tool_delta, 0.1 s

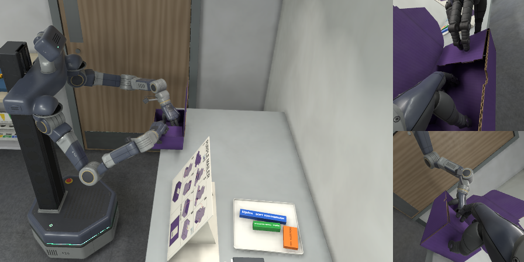R -132 1124 1467, 31 81 50, 7 -54 84, 57, tips 15 12 124, 24 86 125, 6 82 125, -10 40 66, -21 39 59. L -97 1185 1602, 1 100 0, -65 1 76, 85, tips 15 5 124, 24 -95 126, 6 -97 124, -10 -41 61, -22 -40 55. Base. Camera 2001, 2 60 80, 100 -4 0

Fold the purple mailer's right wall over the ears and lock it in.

R501498507514501493497t500503500i499499500m500499500l501500499 L500502514498501500485t501496501i501500500m500501501r500500501l501501501 B500500500
